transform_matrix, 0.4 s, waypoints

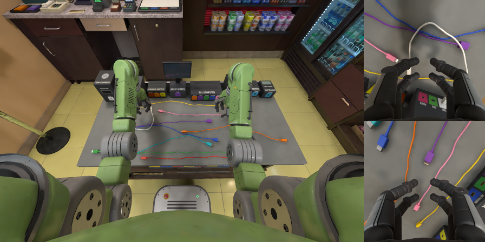R 532 -228 73, -2 2 -100, 88 48 0, 24, tips 18 -20 146, 18 20 146, -18 20 146, -18 -20 146. L 552 225 70, -4 -1 -100, -40 92 1, 21, tips 18 18 147, 18 -18 146, -18 -18 147, -18 18 147. Base. Head 0 58. Camera 103 0 667, 53 0 -85, 0 -100 0
right matrix: -0.475 0.880 -0.015 0.532 0.879 0.476 0.024 -0.228 0.029 -0.002 -1.000 0.073; gripper: 0.024; thumb: 0.018 -0.020 0.146; index: 0.018 0.020 0.146; middle: -0.018 0.020 0.146; ring: -0.018 -0.020 0.146
left matrix: -0.916 -0.399 -0.037 0.552 -0.399 0.917 -0.010 0.225 0.037 0.006 -0.999 0.070; gripper: 0.021; thumb: 0.018 0.018 0.147; index: 0.018 -0.018 0.146; middle: -0.018 -0.018 0.147; ring: -0.018 0.018 0.147
base: 0.000 0.000 0.000
head: 0.000 1.012

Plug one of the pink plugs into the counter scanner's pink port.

right matrix: -0.071 0.997 -0.005 0.551 0.997 0.071 0.027 -0.300 0.027 -0.003 -1.000 0.060
left matrix: -0.983 -0.180 -0.027 0.590 -0.180 0.984 -0.004 0.194 0.028 0.001 -1.000 0.056; thumb: 0.018 0.019 0.146; index: 0.018 -0.019 0.146
head: -0.003 1.011
